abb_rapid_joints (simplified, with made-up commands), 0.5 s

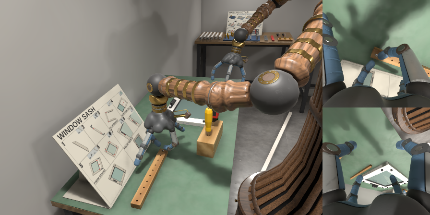R joints 89 81 -132 138 44 -54 -22, 408 -311 79, 23 20 -95, 6 97 22, 149, tips 0 -84 179, 85 0 179, 0 84 179, -84 0 179. L joints 60 64 -100 92 63 -82 10, 664 355 38, 0 0 -100, -89 45 0, 19, tips 0 19 163, 144 0 160, 0 -19 163, -146 0 157. Torso joints 467. Base. Camera 442 1147 653, 23 -86 -46, -97 -23 -6
T_ROB_R: MoveAbsJ [89.5,81.2,-132.1,138.5,43.7,-54.1,-22.3], v10, fine, tool0;
T_ROB_R: g_MoveTo 148.9;
T_ROB_R: Set_thumb [0.0,-84.3,179.2];
T_ROB_R: Set_index [84.7,0.2,179.3];
T_ROB_R: Set_middle [0.0,84.2,179.2];
T_ROB_R: Set_ring [-84.1,-0.2,179.1];
T_ROB_L: MoveAbsJ [60.3,63.8,-100.4,92.5,62.8,-81.9,9.6], v10, fine, tool0;
T_ROB_L: g_MoveTo 18.6;
T_ROB_L: Set_thumb [0.0,19.1,162.8];
T_ROB_L: Set_index [143.6,0.1,159.7];
T_ROB_L: Set_middle [-0.1,-19.0,162.9];
T_ROB_L: Set_ring [-145.7,-0.1,157.5];
Set_torso [466.7];
Set_base [0.0,0.0,0.0];

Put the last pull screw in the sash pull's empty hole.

T_ROB_R: MoveAbsJ [89.4,81.2,-132.1,138.4,43.7,-54.1,-22.3], v10, fine, tool0;
T_ROB_R: g_MoveTo 149.3;
T_ROB_R: Set_thumb [0.0,-84.4,179.2];
T_ROB_R: Set_index [85.1,0.2,179.2];
T_ROB_R: Set_middle [0.0,84.5,179.2];
T_ROB_R: Set_ring [-84.5,-0.2,179.1];
T_ROB_L: MoveAbsJ [60.2,62.2,-101.2,90.5,61.4,-80.4,8.6], v50, fine, tool0;
T_ROB_L: g_MoveTo 18.8;
T_ROB_L: Set_thumb [0.0,18.4,163.2];
T_ROB_L: Set_index [146.9,0.1,156.5];
T_ROB_L: Set_middle [-0.1,-18.3,162.7];
T_ROB_L: Set_ring [-146.0,-0.1,157.2];
